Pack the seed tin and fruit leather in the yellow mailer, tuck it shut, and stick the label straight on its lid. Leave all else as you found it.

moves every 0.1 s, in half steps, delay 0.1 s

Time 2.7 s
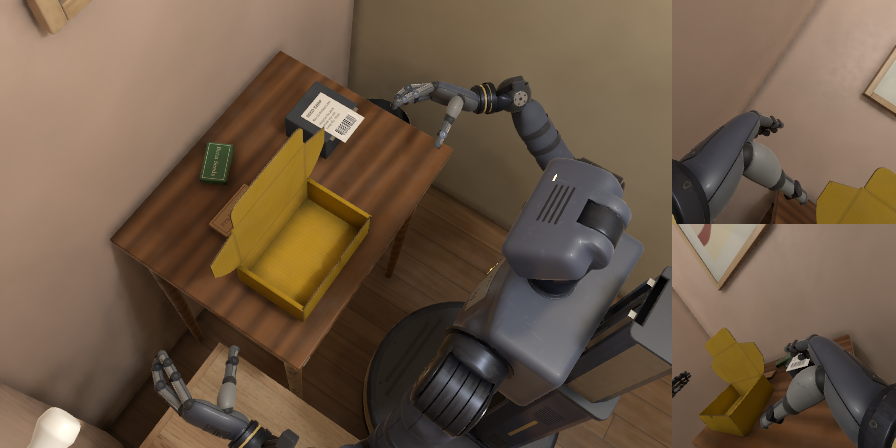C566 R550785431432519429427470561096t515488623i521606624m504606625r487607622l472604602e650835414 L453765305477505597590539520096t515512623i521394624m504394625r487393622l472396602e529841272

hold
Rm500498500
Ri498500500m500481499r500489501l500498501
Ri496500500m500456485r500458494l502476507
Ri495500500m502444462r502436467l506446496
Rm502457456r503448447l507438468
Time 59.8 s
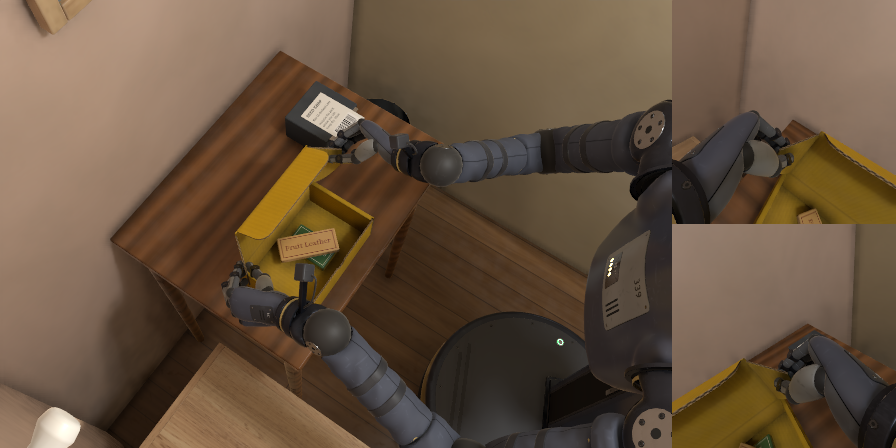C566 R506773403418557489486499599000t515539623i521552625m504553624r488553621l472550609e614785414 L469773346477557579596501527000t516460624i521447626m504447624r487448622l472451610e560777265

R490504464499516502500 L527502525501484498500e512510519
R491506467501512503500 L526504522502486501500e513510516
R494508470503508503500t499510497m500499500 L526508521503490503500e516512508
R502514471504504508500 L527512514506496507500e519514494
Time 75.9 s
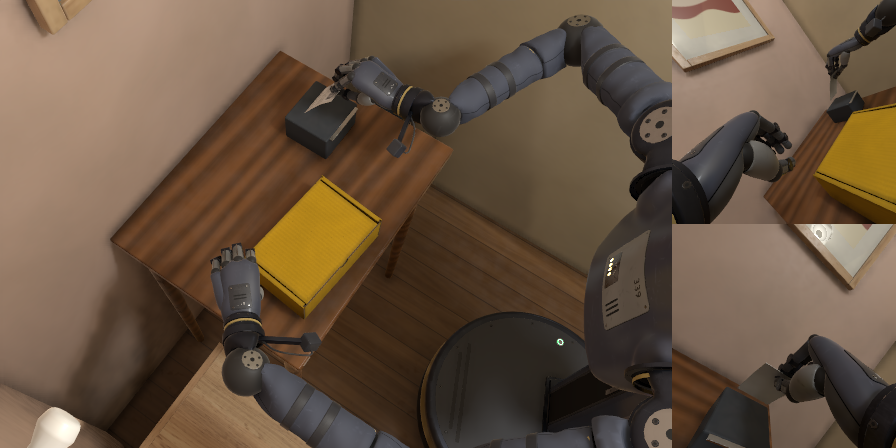C566 R508769439440570540442428539000t515539624i520550625m504550625r488546621l472548610e621746453 L469771346490579561514562422012t515467625i521440625m504440625r488439622l472437610e541754258

R483492402504500508500e444544462
R483496397505500508500e440544456
R485498398505500508500e441546448
R485500398504502508500e441546441
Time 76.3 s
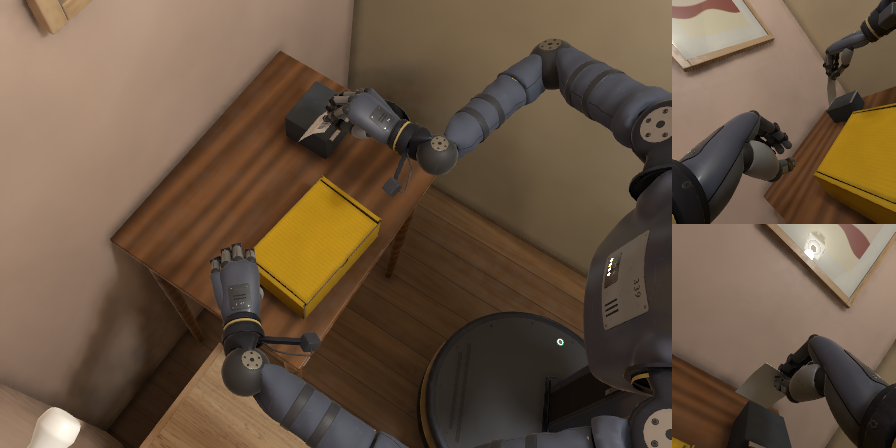C566 R505767418436565542446424536000t515539624i520550625m504550625r488546621l472548610e611754445 L469771346490579561514562422012t515467625i521440625m504440625r488439622l472437610e541754258

R484506400504502506500e441544435
R484510400506500507500e445542430
R484516400504500506500e448538427
R484522400502502505500e450534422
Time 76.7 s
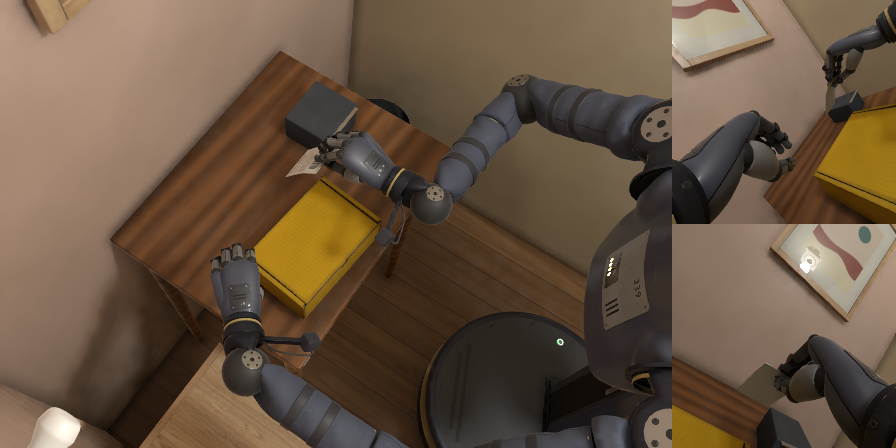C566 R501768396434560544450420534000t515539624i520550625m504550625r488546621l472548610e598764432 L469772346490579561514562422012t515467625i521440625m504440625r488439622l472437610e541754258

R485524404503502503500e454530419
R484522411504502501500e459524421
R487518427502502501500e470516433
R490514447500502500500e478510449
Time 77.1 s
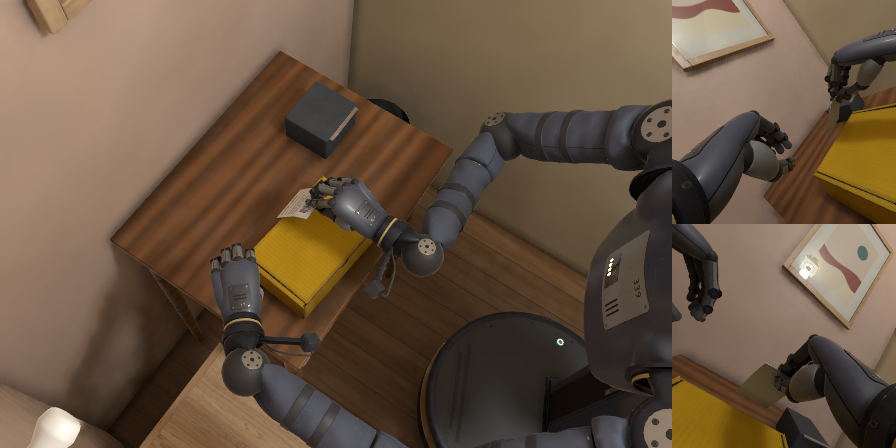C566 R497773376433558547453418533000t515539624i520550625m504550625r488546621l472548610e588770415 L469771346490579561514562422012t515467625i521440625m504440625r488439622l472437610e541754258

R495508473
R500502494500500500500
R501500503
hold
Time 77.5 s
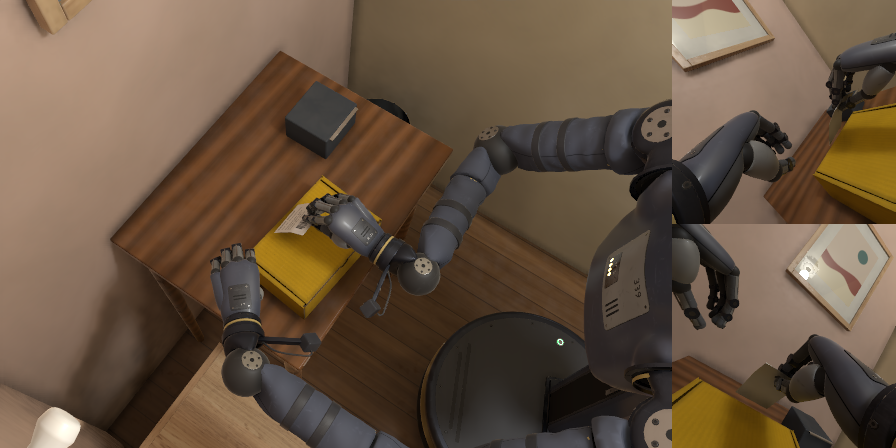C566 R497774371434558548453418533000t515539624i520550625m504550625r488546621l472548610e585772408 L469771346490579561514562422012t515467625i521440625m504440625r488439622l472437610e541754258

R501502498500502500500
R508508495500506500500
R517516489500510500500
R523522483500508500500
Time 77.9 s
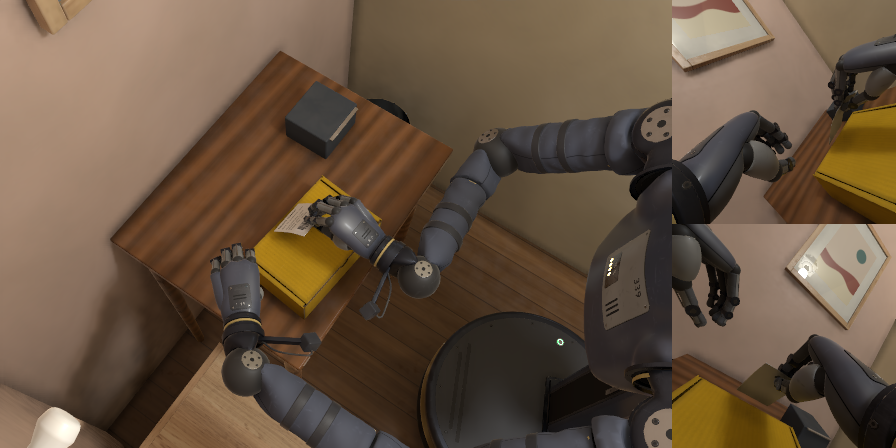C566 R498775371435558550454418535000t515539624i520550625m504550625r488546621l472548610e585772407 L469771346490579561514562422012t515467625i521440625m504440625r488439622l472437610e541754258

R524528481500504500500 L503500503
R521530484 L511508521499502502500
R520532486 L524516543
R518532487 L537524567500504500500
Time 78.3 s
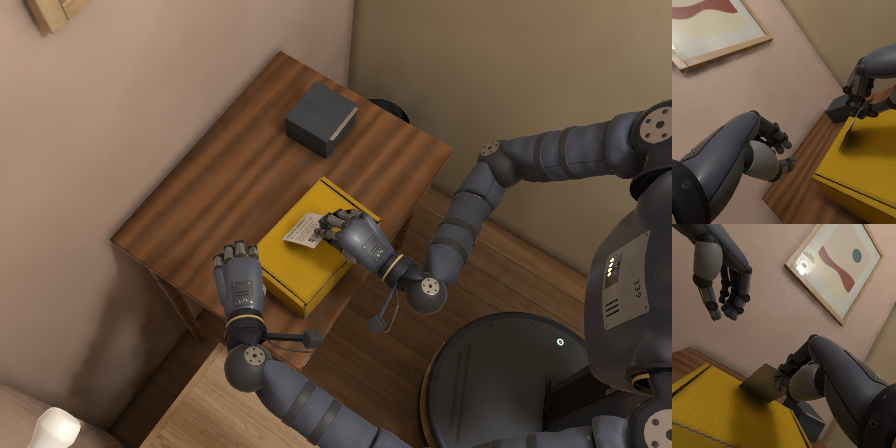C566 R503781367436558551455418536000t515539624i520550625m504550625r488546621l472548610e587776403 L471773349490579561512561422012t515467625i521440625m504440625r488439622l472437610e542755259

R515532489 L544528583500504500500
R512528492e505506493 L548530588500504500500e512524547
R508524495 L551532587500504500500
R506522496 L548534584500504500500
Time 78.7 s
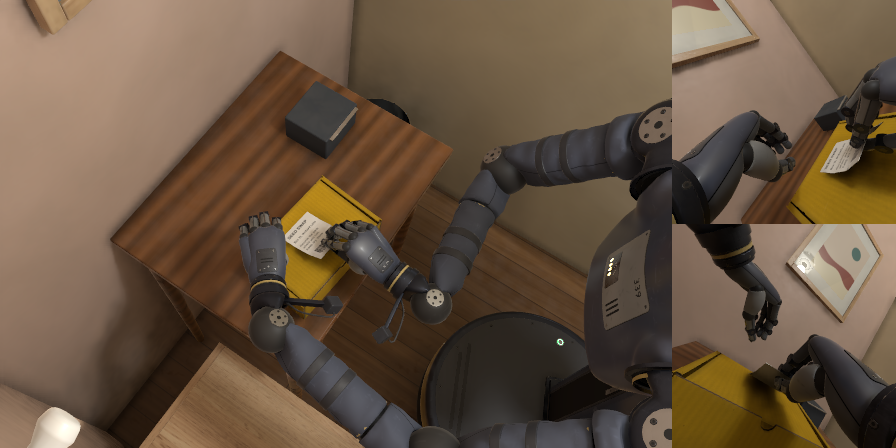C566 R506788365436557552455418536000t515539624i520550625m504550625r488546621l472548610e589778401 L480779367492579561510561422012t515467625i521440625m504440625r488439622l472437610e543759266

R504520495t502512496m500495498 L542538576500504500500
R503514497 L530542550
R503508499 L518544522
R500504500 L507528503
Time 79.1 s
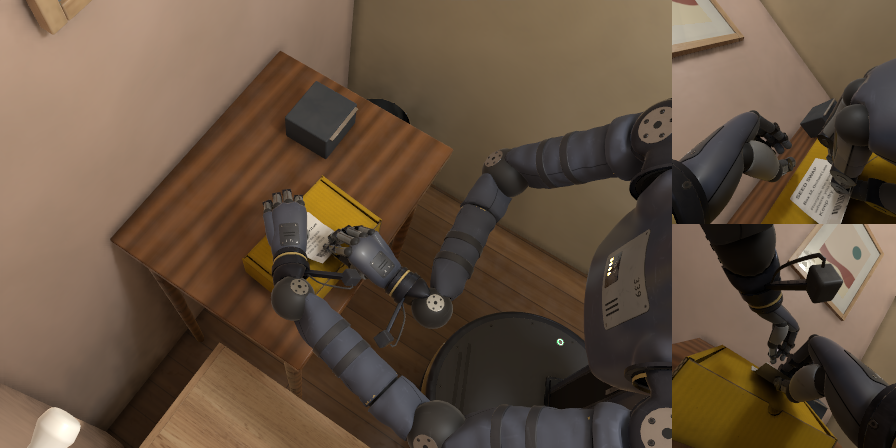C566 R506792364436558551455418536000t515539624i520550625m504549625r488546621l472548610e590779399 L488787380493579561509561421012t515467625i521440625m504440625r488439622l472437610e546762276

L503510499
hold
hold
hold
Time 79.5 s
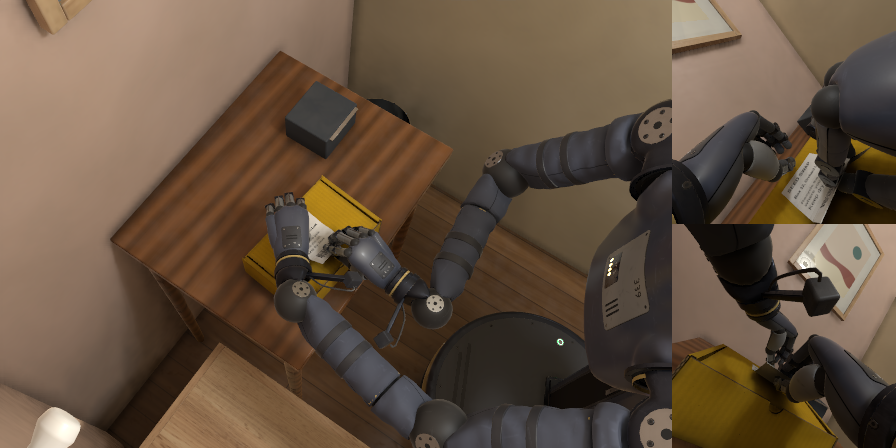C566 R506792364436558551455418536000t515539624i520550625m504549625r488546621l472548610e591779399 L489790380493579561509561421012t515467625i521440625m504440625r488439622l472437610e548764277

hold
R502500501500498500500
R504500501500496500500 L500500500
R503500503500496500500 L500510500
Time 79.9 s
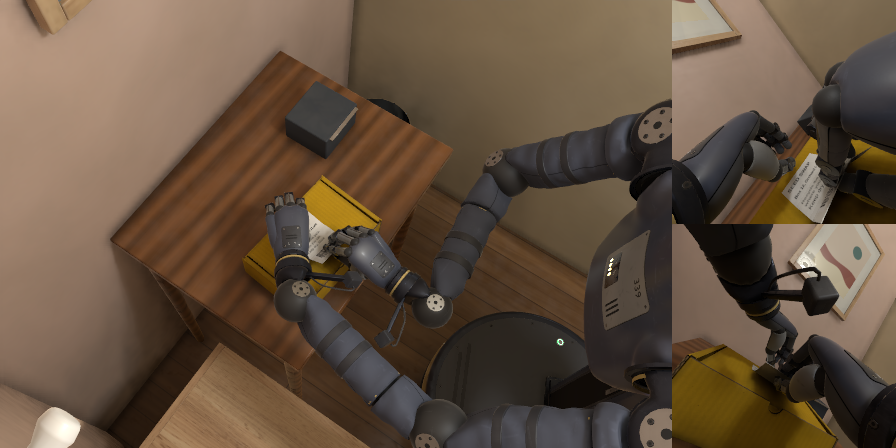C566 R506792364436558551455418536000t515539624i520550625m504549625r488546621l472548610e591779400 L489790380493579561509561421012t515467625i521440625m504440625r488439622l472437610e548764277

L502520501
R502500501500498500500 L502526501
L500524500
hold
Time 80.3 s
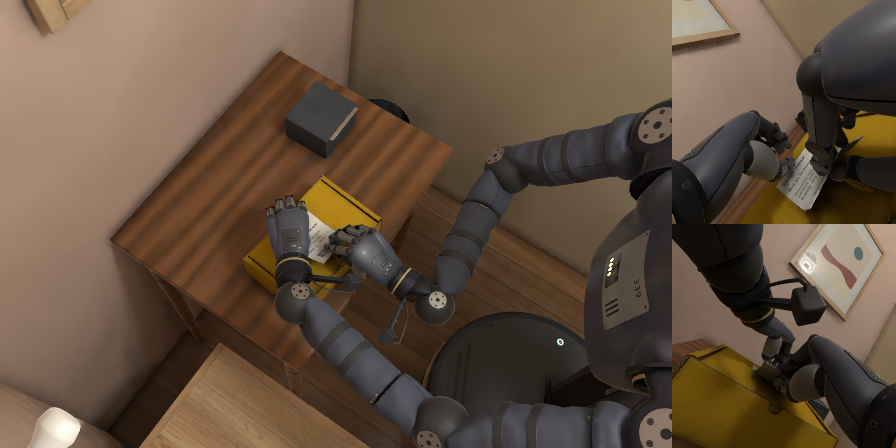C566 R507792365435558550454418535000t515539624i520550625m504549625r488546621l472548610e591779401 L489794380493579561509562422010t515465624i521440625m504440625r488439622l472437610e549765278

Lt499504501
R499500502 Lt499506501
L500508500t499507502
Lt499508502
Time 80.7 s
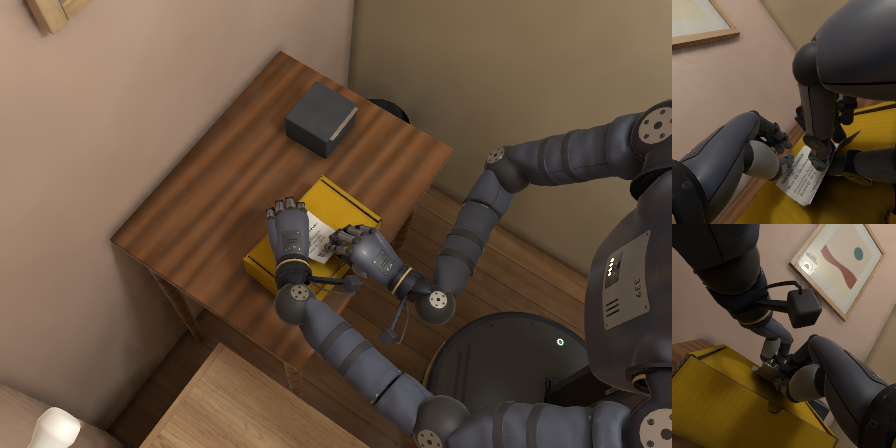C566 R507792365435558550454418535000t515538624i520549625m504549625r488546621l472548610e592779402 L489794380493579561509562422007t516462623i521440625m504440625r488439622l472437610e549765279

Lt498510502
Rt500506498i500496499m501498499
Rt499500500i500499500m500499500 Lt498511502
Rt500498500i500502500m500502500r500502500l500502500 Lt498512503
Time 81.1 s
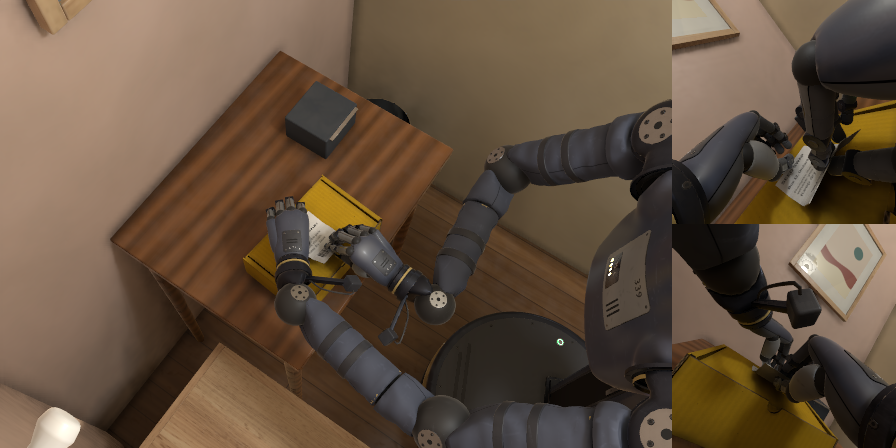C566 R507792365435558550454418535000t515538624i520549625m504549625r488546621l472548610e592779402 L489794380493579561509562422007t515462623i521440625m504440625r488439622l472437610e549765279

Rt500498500i500504501m499503500r500503500l500503500 Lt498513503
Rt500496500i500506501m500505500r500505500l499505500 Lt498513503
Rt500492500i500514501m500511500r500508500l499512501 L500510500t498514503
Rt500490500i500513501m500511500r500513501l500511500 Lt498514503
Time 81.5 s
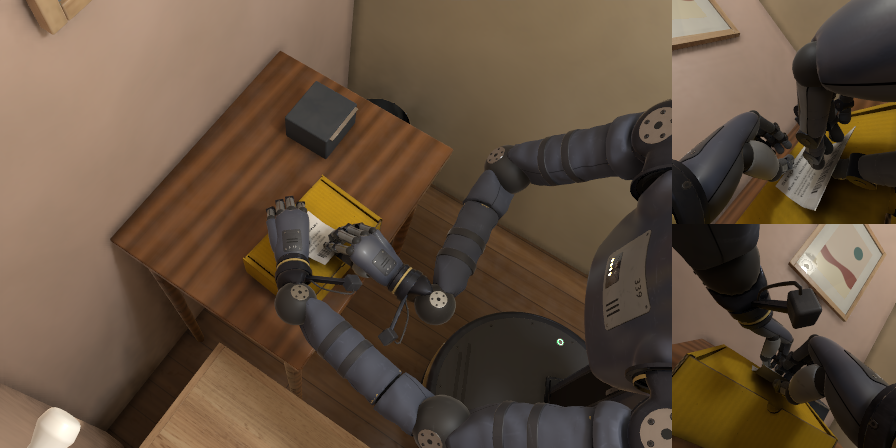C566 R507792365435558550454418535004t516535624i520554626m503553625r488550620l472552609e592779402 L489794380493579561509562422008t515463623i521440625m504440625r488439622l472437610e549765279

Rt499490499i500507499m500508500r500512501l500509500 Lt498515503
Rl501506499
Lt498515503
R510496491 Lt498516503
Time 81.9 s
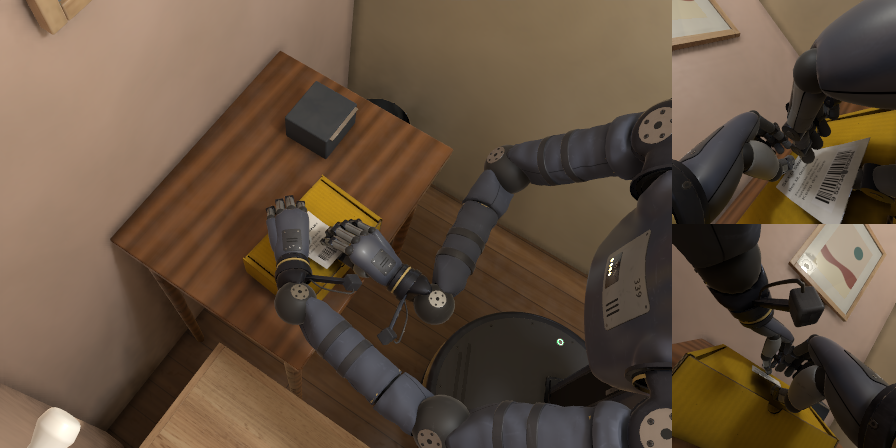C566 R507792365435557550454418535023t516525624i520563625m503563625r488562621l472564609e592779402 L489794381493579561509562422009t515464624i521440625m504440625r488439622l472437610e549765279

R524494477500502500500r500501500 L499510497
R539492465498502499500t499490500i500508500m501508500r500509500l500508500 Lt497516502
R549490467495502496500t500489500e524522477
R550496491490500492500e548530492 L498512499500500500500t495515502
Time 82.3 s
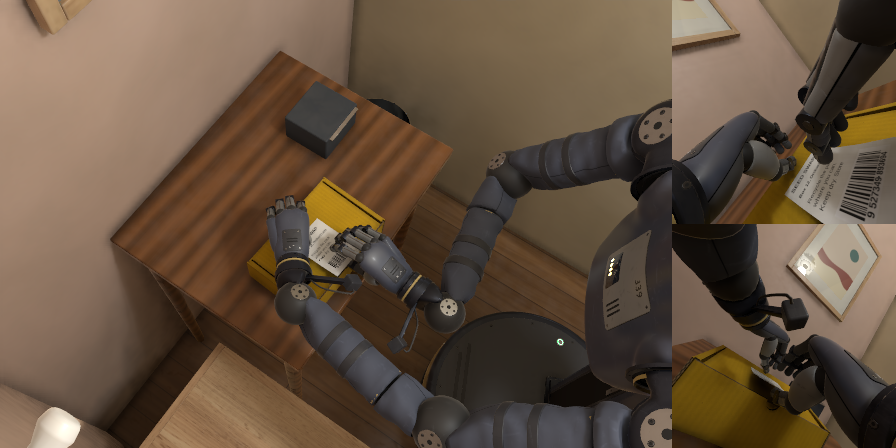C566 R513791360436558550454419536031t514520624i521566625m504566625r488567621l472569609e592781399 L489793380493579561508562422011t517466625i521440625m504440625r488439622l472437610e549765279

R552502520483496487500r500502500e571532516 L498512499
R550512542482494487500e586530532
R548528550486496491500t500501500e581518541
R535538549492498493500 Lt494513501
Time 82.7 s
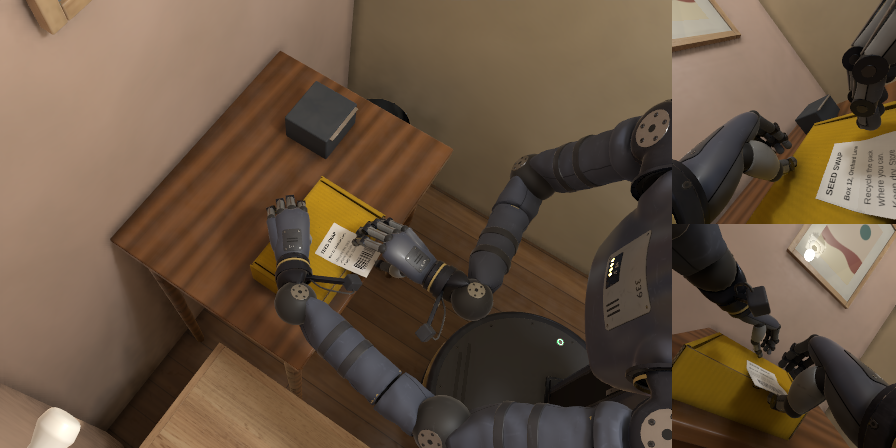C566 R524792365440568541447427543041t517515624i521571625m504571625r488571621l472573609e606787402 L489793381494578562508562422013t518468625i521440625m504440625r488439622l472437610e549765279

R512540547t497501500 Lt492513501
R493536540t497501501 Lt491513501
R482532532t496502501 Lt491513501
R482522519 L505512491
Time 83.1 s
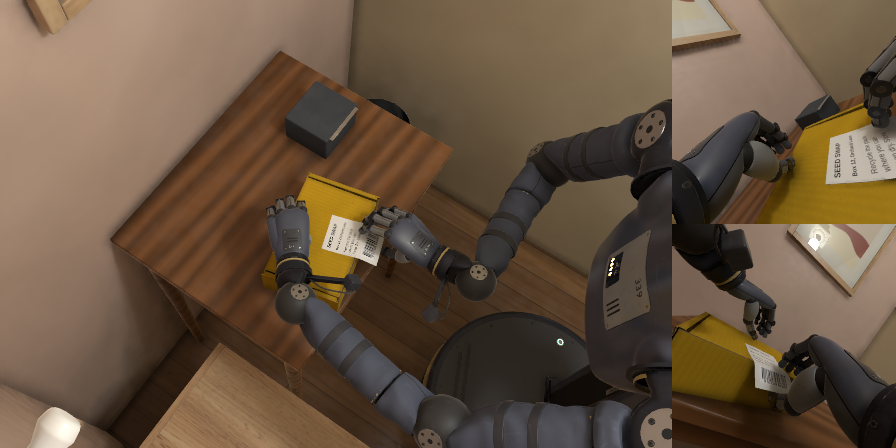C566 R526800374441571539445429545039t516517624i521571625m504571625r488571621l472573609e615787409 L489793381494578562508562422012t514467624i521440625m504440625r488439622l472437610e549765279

Rt500504500 L518514479
Rt501505500m499498500 L528514470t498514502
R496508500i501500500 L536514467
Rm499497500 L540514468t503514503
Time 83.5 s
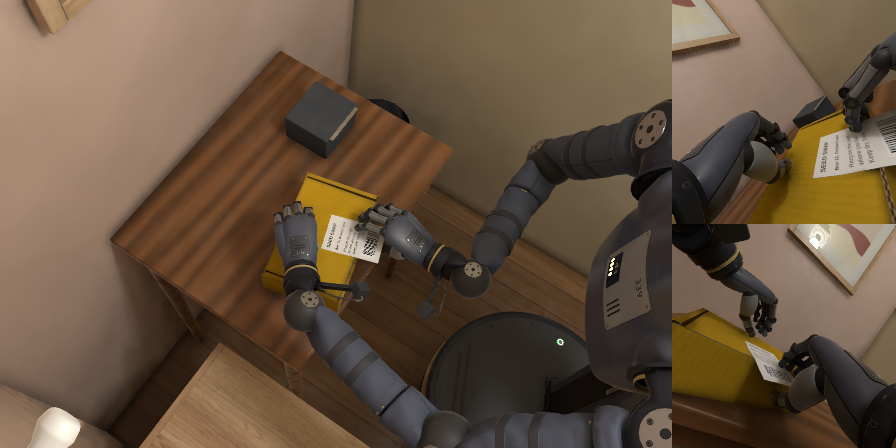C566 R525801375441570539445429544036t514521625i521571625m504573625r488571621l472573609e615787410 L493794377493578562508562422012t508467623i521440625m504440625r488439622l472437610e550767273

L540514468t505514503
Rm500496500 L540514468t506514503
L540516468t507513503
Rm501495500 L541516477t507513503e522518463
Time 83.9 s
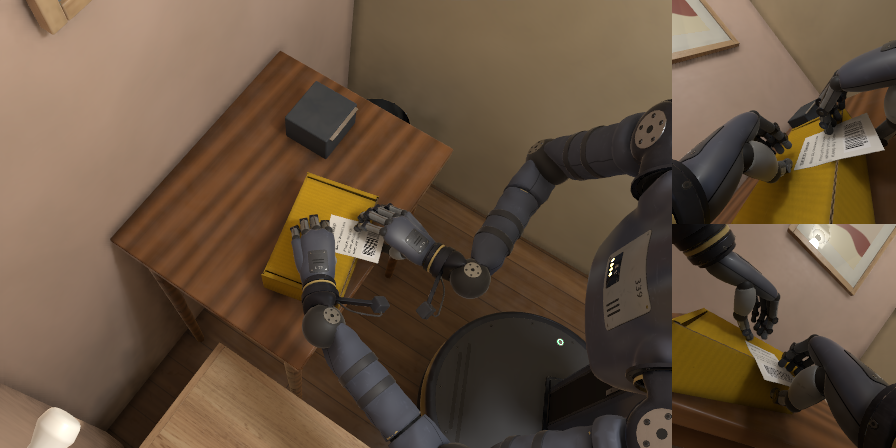C566 R524801375441570539445429544034t514523625i521571625m503573625r488571621l472573609e615787410 L501794370492578562508562422012t510467624i521440625m504440625r488439622l472437610e554771262

L543514493t508514502e522516476
Rm501495500 L528516517t509513502
Rm500494499 L502516539t511513502
Rt501501500 L480516554t513511503
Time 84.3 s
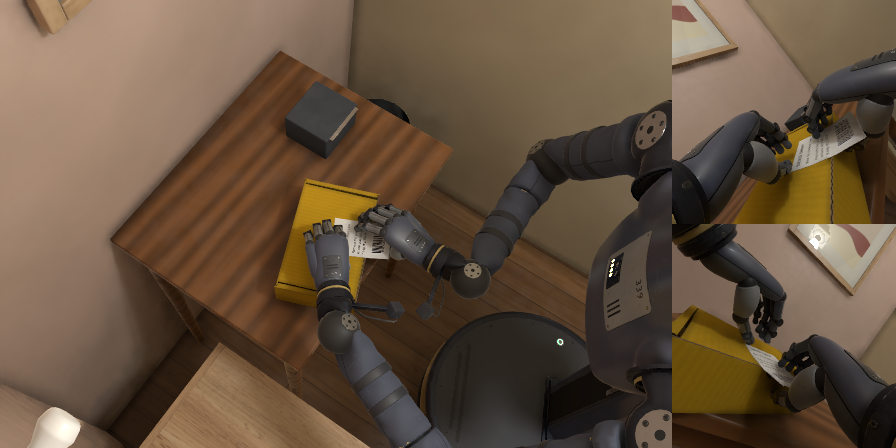C566 R525801375441570540445429544035t514522625i521571625m504573626r488571621l472573609e615786410 L506794369492578562508562422014t509469624i521440625m504440625r488439622l472437610e557773257

Rt502501500 L459516559t512510502
R497508503m500493498 L445516556t506509502
L440514552
Rt502501499m500492498 L439514533t495508502
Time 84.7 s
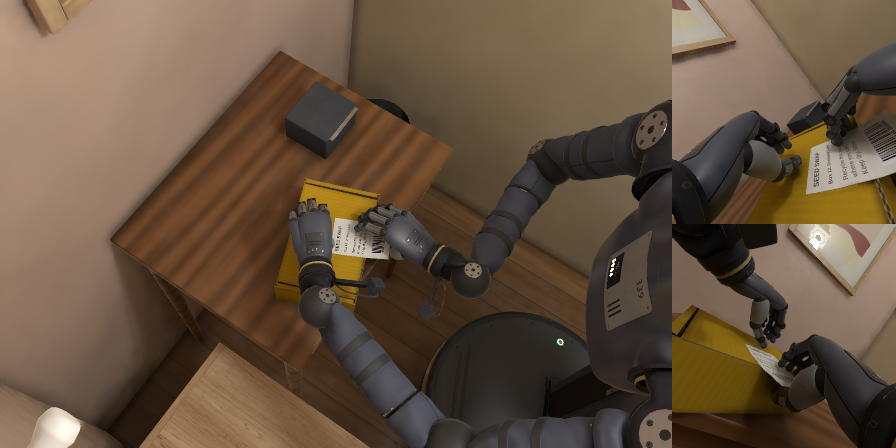C566 R525801375441570539445429544035t514522625i522571625m504573626r488571621l472573609e615786410 L498794381494579562508562422013t526468624i521440625m504440625r488439622l472437610e552770271

R496508500 L439514503t492509502
L449514472t490509502
Rm500492498 L468512449t489510502
Rm500495499r500497500l500498500 L495512440t490511502
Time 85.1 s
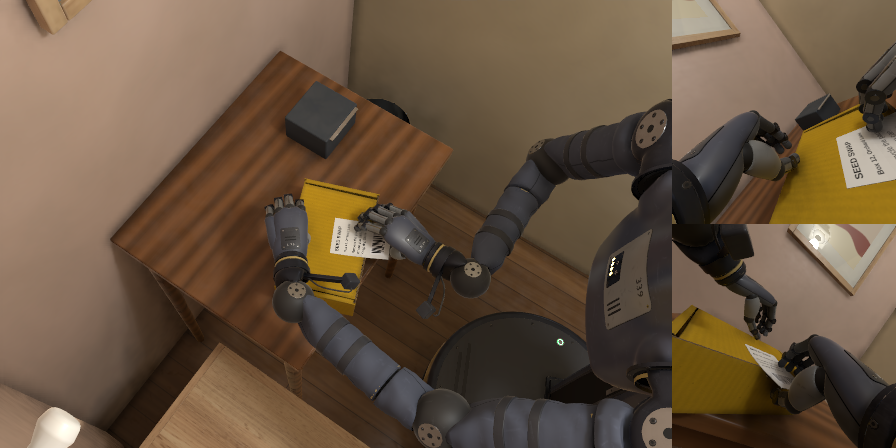C566 R524801375441570539445429544035t515522624i522571625m504572626r488571621l472573609e615786410 L488794380494578562508562422010t523465624i521440625m504440625r488439622l472437610e549764281

R497508501t501507499i499497499m500496499r500494500l500495500 L526514441t490511502
Ri499496499m500497499r500495500 L549514448t492512502
L559514450
L557514455t498513503
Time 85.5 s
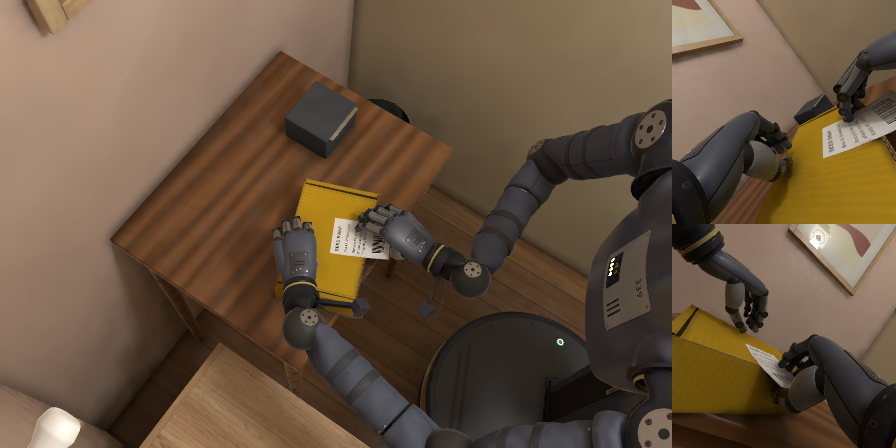C566 R524801375441570540445429544033t515523624i521570625m504573625r488567621l472568609e615786410 L494794369493578562508562422009t511464623i521440625m504440625r488439622l472437610e551769267

L549512461t501514503e530522443
L534512472t503514503
L518512487t505515503
Lt506515503
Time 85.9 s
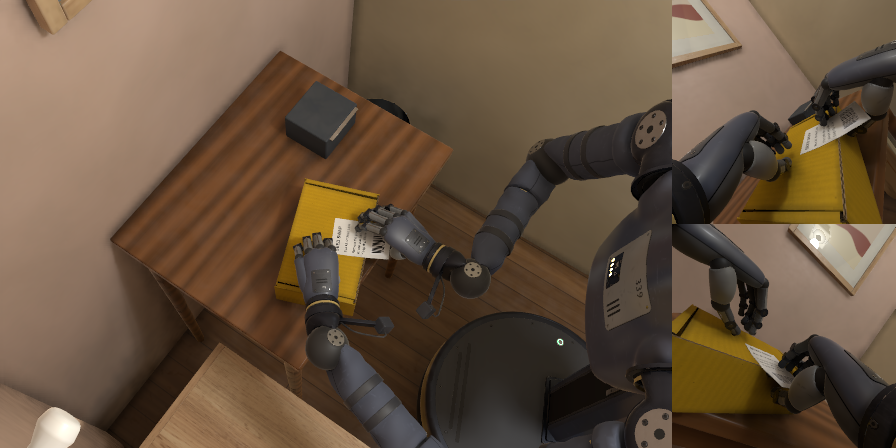C566 R525801375441570540445429544033t515523624i521569625m504573625r488567622l472568609e615787410 L502794362493578562508562422009t510464624i521440625m504440625r488439622l472437610e557773254

Lt506515502
Lt507515502
R498502499 L503514499t508515502
R498496499
R504490495498498499500 Lt507514503
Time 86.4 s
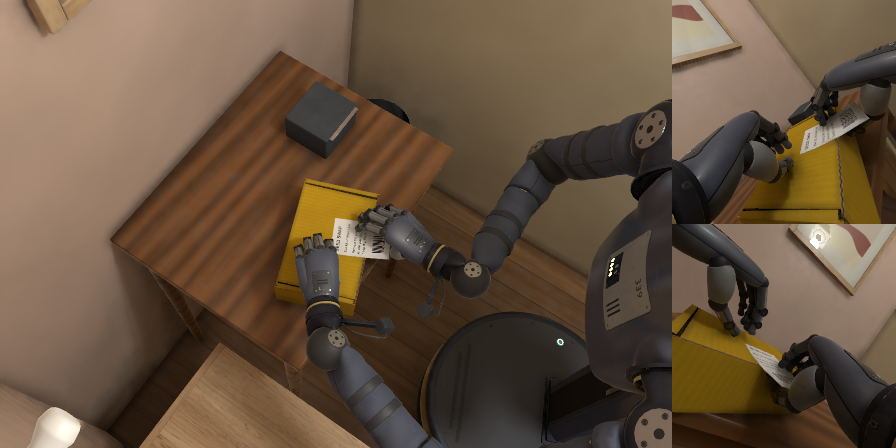C566 R525801375441570540445429544032t515524624i521569625m504573625r488567622l472568609e615787410 L502794361493578562508562422011t513466623i521440625m504440625r488439622l472437610e557773254

R512486492500492500500 Lt507514503
R514488490502488501500t501504500i500499500m500498500l500499500
R511494493502484501500t500504500i500498500m500498500r500503500l500504500
R507500498501482498500t499496501i500502501m500500501r500504500e506486534
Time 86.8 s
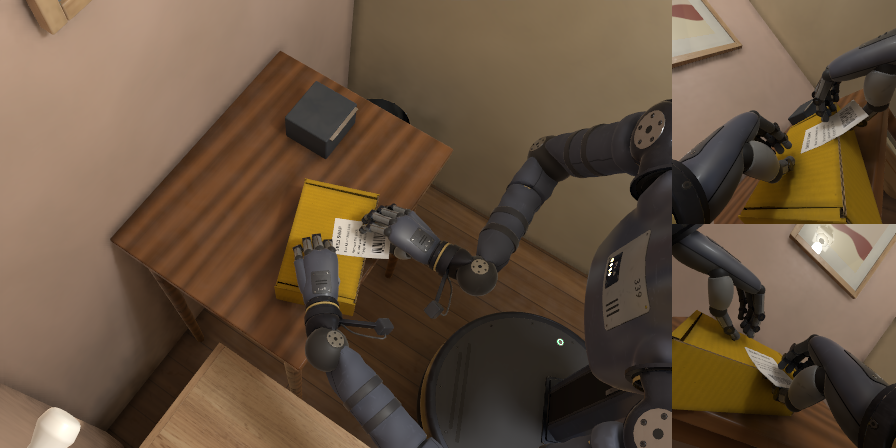C566 R526798373439570537443429541025t516528623i521567624m504569625r488566621l472568609e617786412 L502794361493578562508562422011t516466624i521440625m504440625r488439622l472437610e557773254

R504502500501482498500 Lt505514503
R504500500502482501500
R507500498502482501500
R507500498501482498500 Lt504514503
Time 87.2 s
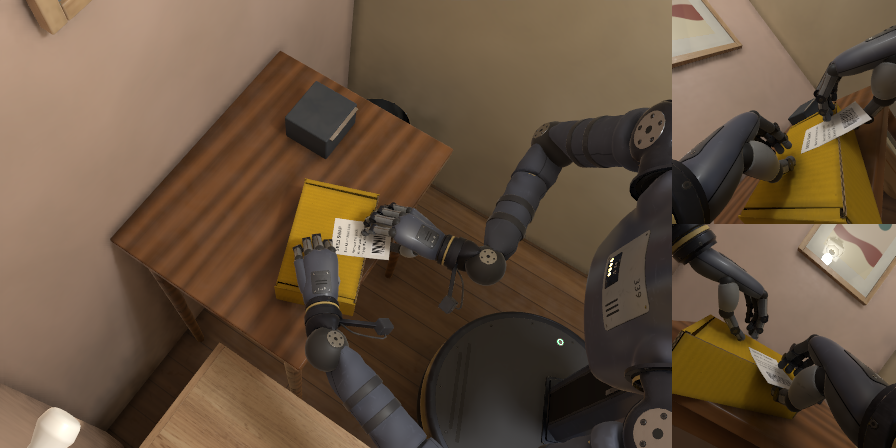C566 R528798373435570529438429532028t515525624i521569625m504569626r488570621l472572609e618783419 L502794361493578562508562422011t516466624i521440625m504440625r488439622l472437610e557773254

R506500500501482498500
R504500500500482500500
R504502500502482501500
R504500500503482499500 Lt503514503
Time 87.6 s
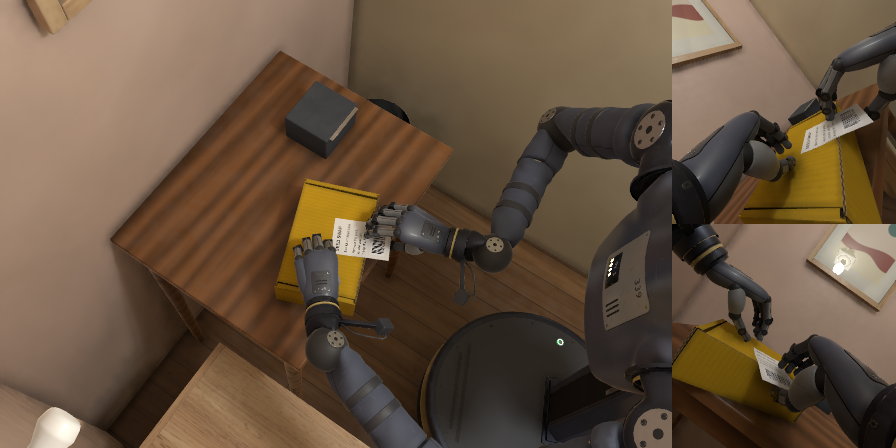C566 R529798372432571521433429523029t515525624i521569625m504569626r488570621l472572609e621779426 L502794361493578562508562422011t516466624i521440625m504440625r488439622l472437610e557773254

R506500500501482498500
R506500500501482498500
R504500500500484500500e503476527
R503500499500488500500 Lt503515502
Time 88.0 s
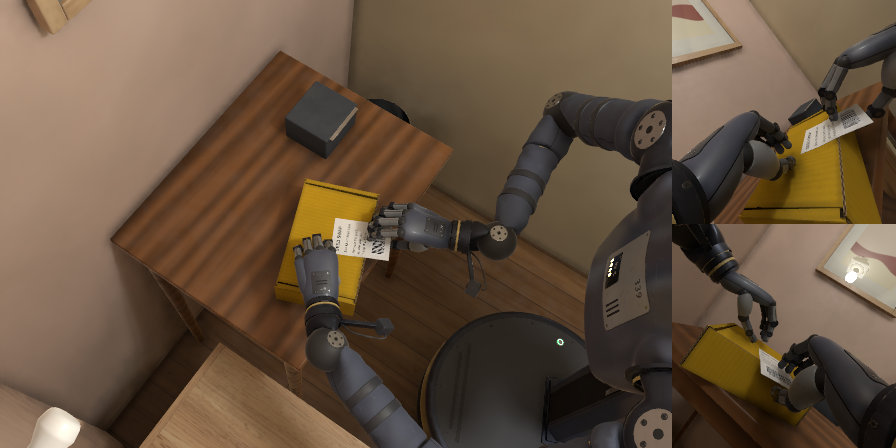C566 R531798371431571512430430513029t515525624i521569625m504569626r488570621l472572609e623775432 L502794361493578562508562422011t516466625i521440625m504440625r488439622l472437610e557773253

hold
Lt502515502
Lt502515502
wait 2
Lt502515502
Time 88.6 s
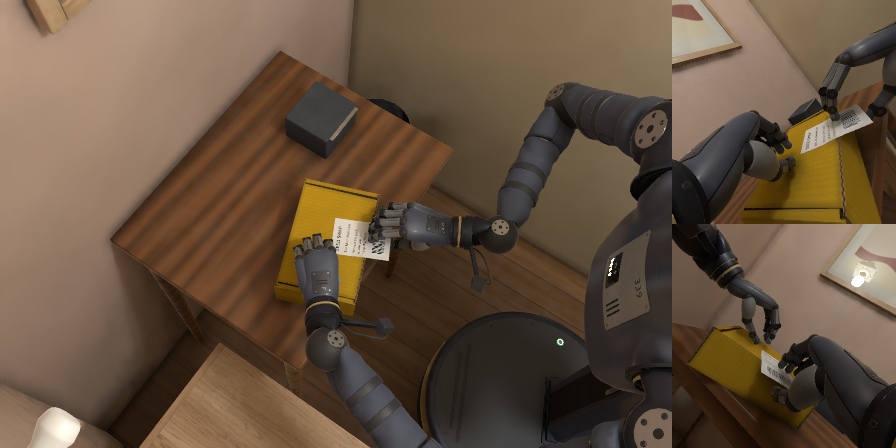C566 R531798371430571509430429509029t515525624i521569625m504569626r488570621l472572609e623772434 L502794361493578562508562422011t515466624i521440625m504440625r488439622l472437610e557773254

R497502501
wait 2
R499500502
hold
Rt500504500i500496500m500495500r500496500l501495500
Ri500495500m500494500r500495500
R500500500t500504500l500495500 Lt502514502
R500498500t500504500i500495500m500494499r500495500l500495500
